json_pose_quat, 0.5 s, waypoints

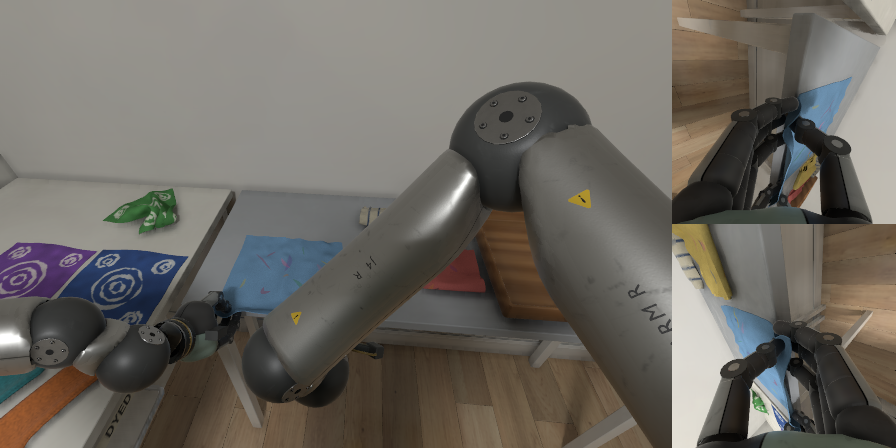R 482 62 9, 72 6 -69, -69 6 -72, 0, tips 0 -7 145, 23 -2 144, 0 8 149, -23 -5 144. L 476 253 8, 72 -7 -69, 70 6 71, 0, tips 0 12 146, 23 6 143, 0 -5 148, -23 4 144. Base. Camera 138 10 550, 75 7 -65, 9 -100 0
{"right": {"position": [0.482, 0.062, 0.009], "rotation": [0.305, -0.638, 0.662, -0.249], "gripper": 0.000, "thumb": [0.000, -0.007, 0.145], "index": [0.023, -0.002, 0.144], "middle": [0.000, 0.008, 0.149], "ring": [-0.023, -0.005, 0.144]}, "left": {"position": [0.476, 0.253, 0.008], "rotation": [0.305, 0.640, 0.661, 0.244], "gripper": 0.000, "thumb": [0.000, 0.012, 0.146], "index": [0.023, 0.006, 0.143], "middle": [0.000, -0.005, 0.148], "ring": [-0.023, 0.004, 0.144]}, "base": [0.000, 0.000, 0.000]}

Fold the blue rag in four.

{"right": {"position": [0.484, 0.062, 0.019], "rotation": [0.294, -0.642, 0.666, -0.241], "thumb": [0.000, 0.006, 0.138], "index": [0.023, -0.003, 0.143], "middle": [0.000, -0.005, 0.143], "ring": [-0.023, -0.006, 0.143]}, "left": {"position": [0.478, 0.252, 0.017], "rotation": [0.297, 0.647, 0.662, 0.235], "thumb": [0.000, -0.004, 0.138], "index": [0.023, 0.007, 0.143], "middle": [0.000, 0.007, 0.143], "ring": [-0.023, 0.005, 0.143]}}
